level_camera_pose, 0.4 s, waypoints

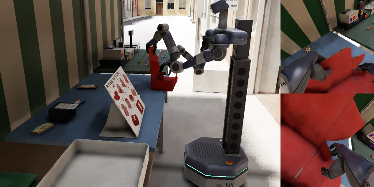R 218 541 2175, -1 99 -10, -99 0 16, 62, tips 16 23 124, 21 117 115, 4 83 125, -13 101 122, -27 97 106. L 93 339 2031, 14 96 24, 94 -5 -34, 0, tips 17 -40 123, 22 -52 125, 4 -51 124, -13 -49 122, -28 -49 109. Base. Camera 1398, 0 31 95, 100 1 0
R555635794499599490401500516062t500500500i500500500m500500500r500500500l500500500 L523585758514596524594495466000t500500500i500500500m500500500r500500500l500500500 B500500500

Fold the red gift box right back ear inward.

R554635792498599490401500516065t499484501i500473511m500506501r500488500l500493503 L524587758515596524594493467000t503470484i498516492m501508496r502506498l500501500
